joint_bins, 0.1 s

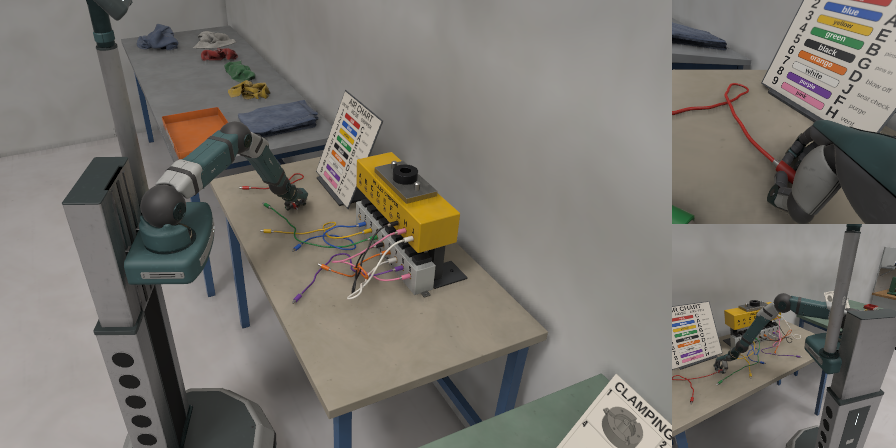R joints -63 75 72 -9 33, 349 638 815, -22 29 -93, 79 61 0, 3, tips 18 33 106, 18 58 107, 6 44 70. Torso joints 749. Base. Camera 516 -1315 2060, 0 83 -56, 100 -1 -1

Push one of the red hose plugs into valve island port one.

127 129 123 136 107 0 128 126 129 128 130 129 128 128 128 128 128 128 128
